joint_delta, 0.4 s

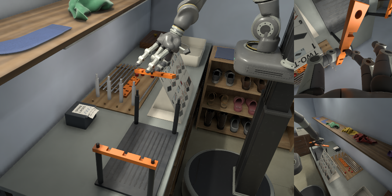R joints 8 18 38 132 -6 5 -36, 504 273 318, 35 37 -86, 33 81 48, 14, tips 0 -20 175, 30 94 176, 0 17 178, -30 95 176. Torso joints 913. Base. Camera 262 1267 820, 22 -81 -54, -95 -30 5

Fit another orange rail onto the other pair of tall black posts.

R324490356527442432475487t500507498i500501500m500480490r500501500 B500500500
